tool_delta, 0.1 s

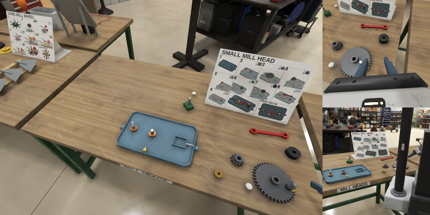R 544 571 154, -3 69 72, 100 -1 5, 46. Base. Head 65 49. Camera 669, 0 75 66, 100 0 0

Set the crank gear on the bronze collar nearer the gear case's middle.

R502486502515504487500 B500500500
